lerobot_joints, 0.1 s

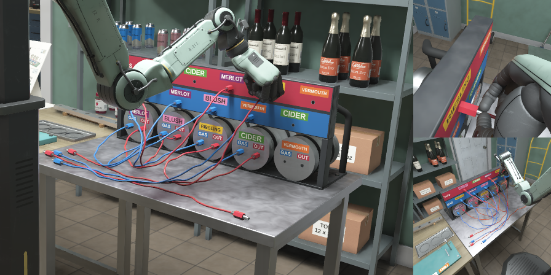R joints 16 21 102 -23 -93 78, 659 -232 237, 45 11 -89, -3 -99 -14, 0, tips 20 45 128, 25 65 130, 8 52 83, -13 50 73. Torso joints 758. Base. Camera -858 -986 558, 82 51 -25, 54 -84 7
{"j1.pos": 16.0, "j2.pos": 21.3, "j3.pos": 102.4, "j4.pos": -23.1, "j5.pos": -93.3, "j6.pos": 78.5, "grip.pos": 0, "thumb_x.pos": 20.0, "thumb_y.pos": 45.0, "thumb_z.pos": 127.7, "index_x.pos": 24.8, "index_y.pos": 65.2, "index_z.pos": 130.2, "middle_x.pos": 8.3, "middle_y.pos": 52.4, "middle_z.pos": 82.5, "ring_x.pos": -13.3, "ring_y.pos": 49.7, "ring_z.pos": 73.0, "t1.pos": 758.1, "forward.pos": 0.0, "left.pos": 0.0, "turn_left.pos": 0.0}

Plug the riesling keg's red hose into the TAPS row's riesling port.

{"j1.pos": 15.0, "j2.pos": 24.6, "j3.pos": 97.3, "j4.pos": -23.3, "j5.pos": -91.2, "j6.pos": 79.7, "grip.pos": 0, "thumb_x.pos": 23.0, "thumb_y.pos": 52.0, "thumb_z.pos": 124.7, "index_x.pos": 25.8, "index_y.pos": 57.2, "index_z.pos": 126.2, "middle_x.pos": 8.2, "middle_y.pos": 52.4, "middle_z.pos": 82.4, "ring_x.pos": -13.3, "ring_y.pos": 49.7, "ring_z.pos": 73.7, "t1.pos": 758.4, "forward.pos": -0.1, "left.pos": 0.0, "turn_left.pos": 0.0}
